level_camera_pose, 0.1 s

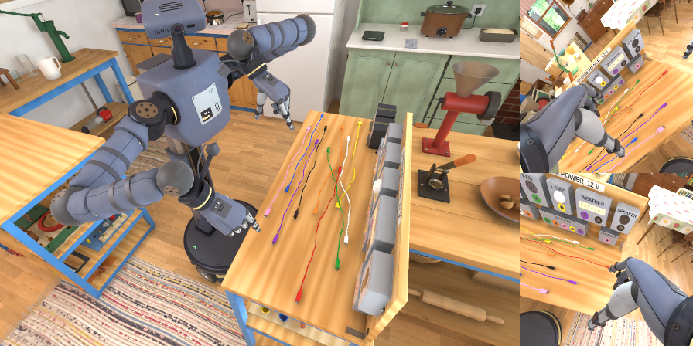R -97 568 410, 2 93 37, 86 17 -48, 72, tips 15 -12 123, 15 106 124, 6 44 75, -10 40 66, -21 39 60. L 11 439 661, 0 100 0, -84 0 55, 72, tips 15 12 123, 15 -106 124, 6 -44 75, -10 -40 66, -22 -39 60. Base. Camera 1691, -5 70 71, 100 7 0
R476642352502593537586517452072t500500500i500500500m500500500r500500500l500500500 L503610415500600500416500555072t500500500i500500500m500500500r500500500l500500500 B500500500

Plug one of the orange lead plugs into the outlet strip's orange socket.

R489649366498590544588523457072 Ll500499501
